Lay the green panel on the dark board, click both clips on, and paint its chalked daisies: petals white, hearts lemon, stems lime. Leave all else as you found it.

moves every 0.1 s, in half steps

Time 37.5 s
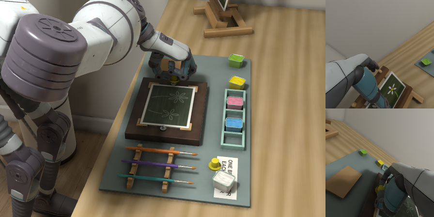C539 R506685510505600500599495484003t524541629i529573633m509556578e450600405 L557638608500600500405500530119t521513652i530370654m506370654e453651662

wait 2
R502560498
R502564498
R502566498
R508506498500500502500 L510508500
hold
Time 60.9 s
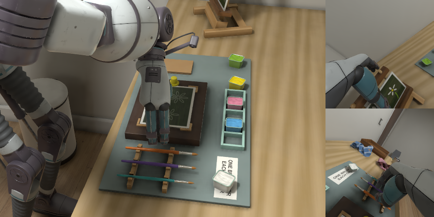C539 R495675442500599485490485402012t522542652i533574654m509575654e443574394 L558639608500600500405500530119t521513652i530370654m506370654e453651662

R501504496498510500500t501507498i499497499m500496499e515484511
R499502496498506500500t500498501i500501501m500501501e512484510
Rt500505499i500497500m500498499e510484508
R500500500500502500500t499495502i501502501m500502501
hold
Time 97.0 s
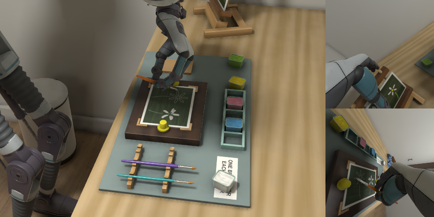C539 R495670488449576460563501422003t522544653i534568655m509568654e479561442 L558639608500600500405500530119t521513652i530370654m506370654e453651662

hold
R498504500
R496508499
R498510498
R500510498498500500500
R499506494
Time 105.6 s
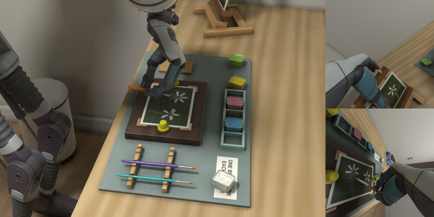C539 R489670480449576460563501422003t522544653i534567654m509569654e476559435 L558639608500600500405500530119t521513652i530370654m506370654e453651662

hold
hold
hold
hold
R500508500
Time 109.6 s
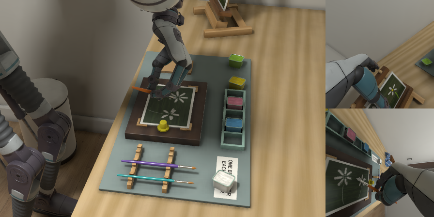C539 R493668475449576460563501422003t522544653i534568654m509569654e473557431 L558639608500600500405500530119t521513652i530370654m506370654e453651662

R494506520
R488510539
R486512550
R489510547
R494508530
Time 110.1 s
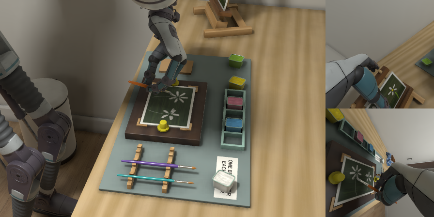C539 R490670485449576460563500422003t522544653i534568654m509569654e477560437 L558639608500600500405500530119t521513652i530370654m506370654e453651662

R498508509
R500510498
R500510498
R502506498
R505502495
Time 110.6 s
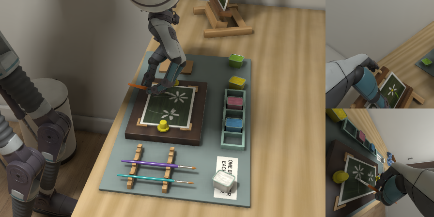C539 R490672485449576460563501422003t522544653i534567654m509569654e478562438 L558639608500600500405500530119t521513652i530370654m506370654e453651662

R509500492
R511500492
R511500492
R509498494
R505492497
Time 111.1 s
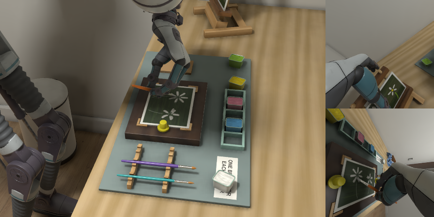C539 R493672483449576460562501422003t522544653i534568654m509569654e477562438 L558639608500600500405500530119t521513652i530370654m506370654e453651662

R500488498
R487490488
R476496480
R480500484
hold
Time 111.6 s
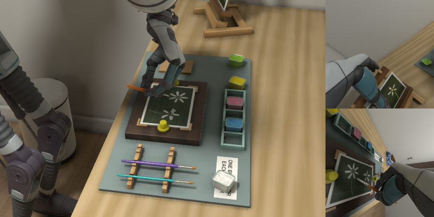C539 R489670480449576460563501422003t522544653i534568654m509569654e475560434 L558639608500600500405500530119t521513652i530370654m506370654e453651662

hold
hold
R500500500
hold
R500506498
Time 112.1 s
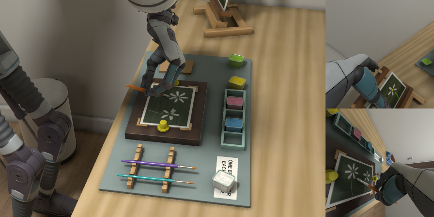C539 R489670480449576460563501422003t522544653i534568654m509569654e475560434 L558639608500600500405500530119t521513652i530370654m506370654e453651662

R502514500
R504512501
R507504503
R509500502
R511500504
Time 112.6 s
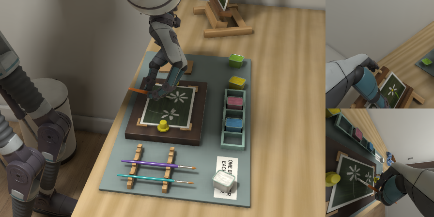C539 R491672480449576460562501422003t522544653i534568654m509569654e476561435 L558639608500600500405500530119t521513652i530370654m506370654e453651662

R511500504
R511498504
R507494503
R504488499
R507490493
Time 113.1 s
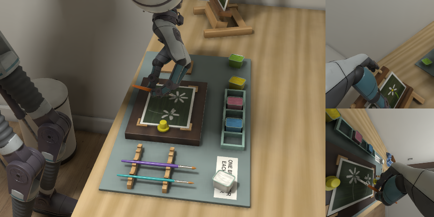C539 R493670480449576460563501422003t522544653i534568654m509569654e476560436 L558639608500600500405500530119t521513652i530370654m506370654e453651662

R510496488
hold
hold
R500498500
R500498500
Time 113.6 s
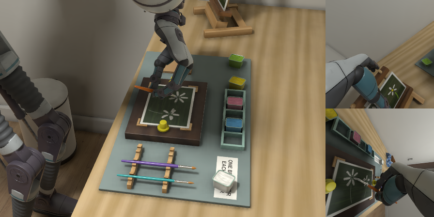C539 R494670479449576460562501422003t522544653i534568654m509569654e476560435 L558639608500600500405500530119t521513652i530370654m506370654e453651662

R500500500
R500508500
R500514500
R497512496
R496504493
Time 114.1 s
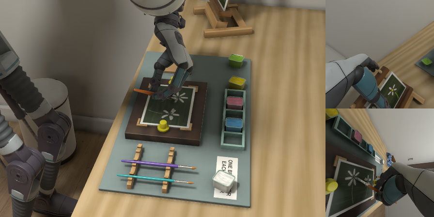C539 R494672479449576460562501422003t522544653i534568654m509569654e476561435 L558639608500600500405500530119t521513652i530370654m506370654e453651662

R496500491
R494500489
R493500487
R496498489
R498492492
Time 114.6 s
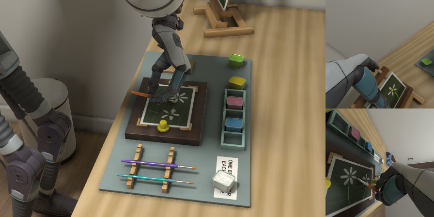C539 R493672476449576460562501422003t522544653i534568654m509569654e474560432 L558639608500600500405500530119t521513652i530370654m506370654e453651662

R502486498
R501480496
R500478492
R501486494
hold
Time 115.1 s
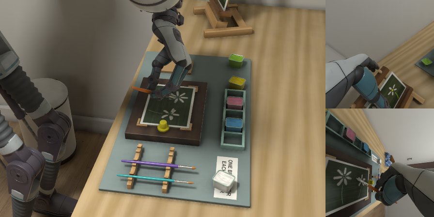C539 R493667474449576460563501422003t522544653i534568654m509569654e473557430 L558639608500600500405500530119t521513652i530370654m506370654e453651662

hold
hold
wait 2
R499494496502502498500
R500490492501506494500t504515495m499492496e495486495
R501486485500512488500e489484486
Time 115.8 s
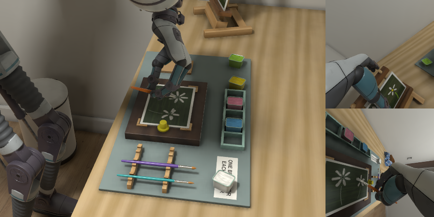C539 R493667474450577461561500421003t522544653i534568654m509568654e472556430 L558639608500600500405500530119t521513652i530370654m506370654e453651662

R500486480501516484500
R500488469500520482500
R498494462500524478500
R500498459501526475500
R501502457501526475500
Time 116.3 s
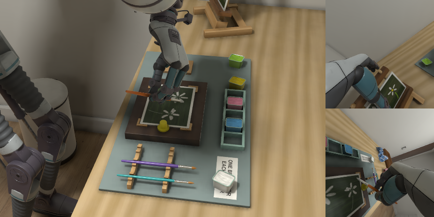C539 R494664466459586471543490410003t522544653i534568654m509568654e467554421 L558639608500600500405500530119t521513652i530370654m506370654e453651662

R501506457499526476500
R499508457499526476500
R499510457501526475500
R499512457501526475500
R499514457499526476500
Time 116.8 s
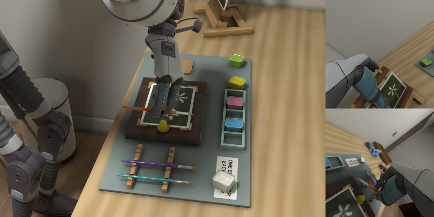C539 R494667455474594480517484403003t522544653i534568654m509568654e459557410 L558639608500600500405500530119t521513652i530370654m506370654e453651662

R499518457499526476500
R500522459501526475500
R500524461501524477500
R499528465500520480500
R498536472499516484500e489520486
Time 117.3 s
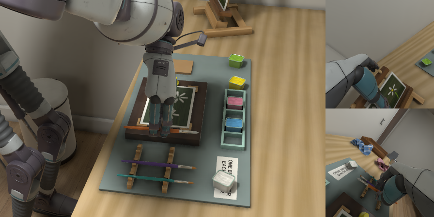C539 R495673444490598485491484402003t522544653i534568654m509568654e451562402 L558639608500600500405500530119t521513652i530370654m506370654e453651662

R500542482500512488500e497522495
R502544489
R502540498499502496500t502515496
R498538500
R500526500
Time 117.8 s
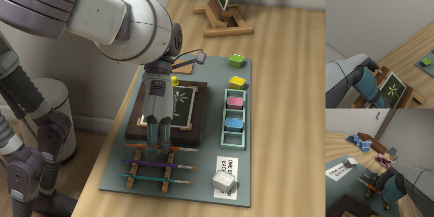C539 R495684442495599485484484403004t522544653i534568654m509568654e452569402 L558639608500600500405500530119t521513652i530370654m506370654e453651662

R500518500
R500510500
R500506500
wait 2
R500500500
hold
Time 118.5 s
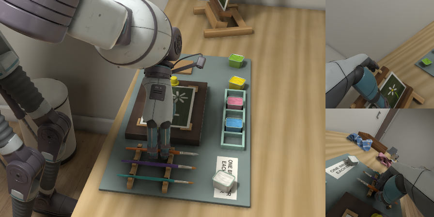C539 R495687442495599485484484403003t522544653i534568654m509568654e452570402 L558639608500600500405500530119t521513652i530370654m506370654e453651662

hold
hold
Rt502514496i498493498m499494498
Rt501506498i499497499m500498499
Rt500499500i500500499m500500499
Ri500500499m500500499
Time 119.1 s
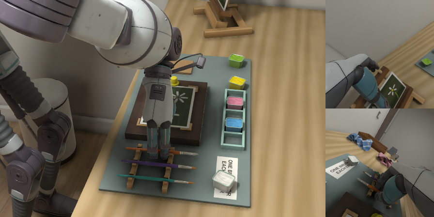C539 R495687442495599485484484403006t522542653i534569654m509569654e452570402 L558639608500600500405500530119t521513652i530370654m506370654e453651662

Rt500499500i500501500m500501500
Ri500501500m500501500
Rt500498500i500503500m500503500
Rt500496500i500504500m500504500
hold
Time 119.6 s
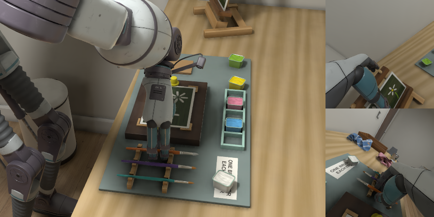C539 R495687442495599485484484403013t522539653i534572654m509572654e452570402 L558639608500600500405500530119t521513652i530370654m506370654e453651662

Rt500499500i500504501m500503501
Rt500502500m500502501
Ri499502500
Rm500501500
Rm500501500
hold
R500498500
R500496500
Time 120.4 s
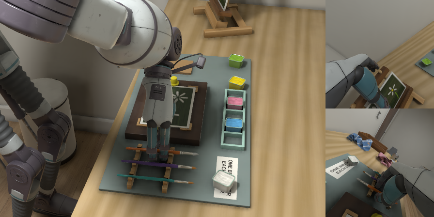C539 R495686442495599485484484403015t522540653i533576654m509576655e452570402 L558639608500600500405500530119t521513652i530370654m506370654e453651662

R500486498
R499476494
R496470482502500498500
R492470471501500496500
R490476459499500496500
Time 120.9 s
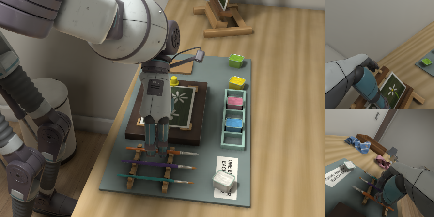C539 R495680437498599485484485402015t522540654i533576654m509576655e448566399 L558639608500600500405500530119t521513652i530370654m506370654e453651662

R489486455499500496500
R492496463499500496500
R495502476
R498504488
hold
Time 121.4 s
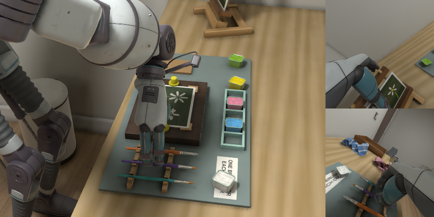C539 R493679430499599485484485402015t522540654i533576654m509576655e442564393 L558639608500600500405500530119t521513652i530370654m506370654e453651662

hold
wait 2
R500504500
R500510502
R501520504
R501526504
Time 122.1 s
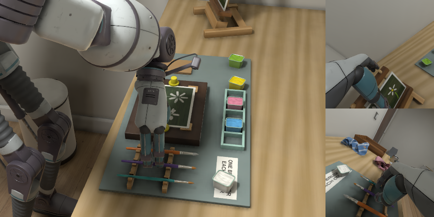C539 R493681431499599485484485402015t522540654i533576654m509576655e443566394 L558639608500600500405500530119t521513652i530370654m506370654e453651662

R500528502
R498524500
R500516500
R500508500
hold
